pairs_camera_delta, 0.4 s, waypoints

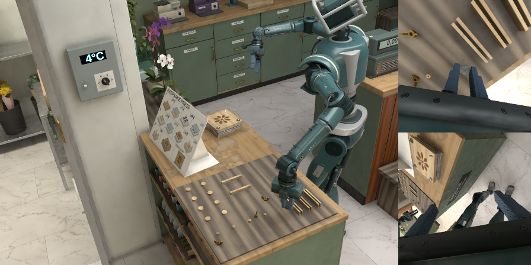R 321 -370 2317, -10 99 -1, 35 4 94, 110. L 346 287 1570, 13 81 57, 84 21 -50, 19. Base. Camera 2034, -9 -84 -54

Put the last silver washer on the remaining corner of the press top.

R: position x=+0 y=+0 z=+0 | L: position x=-69 y=-80 z=+100 rotation rx=+5.0 ry=+3.7 rz=-3.5 grip=-5 | base forward=+0 left=+0 turn_left=+0.0
